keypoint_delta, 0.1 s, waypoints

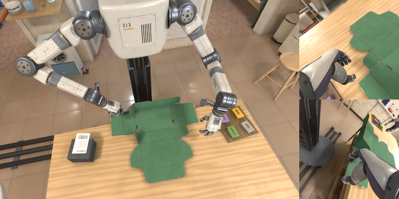R -257 920 541, -14 99 -2, 98 14 11, 58, tips 15 11 125, 24 84 125, 7 83 125, -10 40 66, -21 39 60. L 261 867 408, -25 91 33, 9 -32 94, 44, tips 15 -17 125, 21 -76 125, 4 -76 125, -12 -77 122, -28 -79 109. Base. Camera 1762, -3 82 56, 100 4 0

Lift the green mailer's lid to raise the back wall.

R499501499505500500496499499t500500500i500500500m500500500r500500500l500500500 L511502493469485506482495500t500500500i500500500r500501500l500501500 B500500500
